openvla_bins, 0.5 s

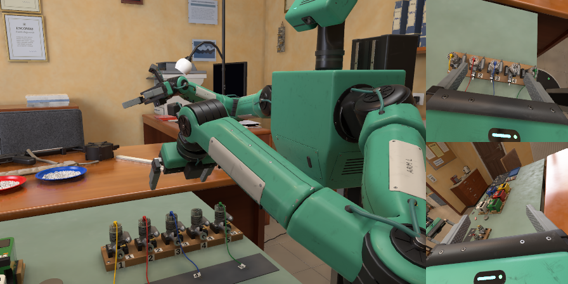R -254 -139 1116, -57 35 -75, -74 19 65, 110. L -77 85 761, -29 59 75, 90 -9 42, 110. Camera 1169, 0 -98 -20

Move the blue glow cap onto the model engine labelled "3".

128 128 128 128 128 128 255 128 126 127 128 128 128 255
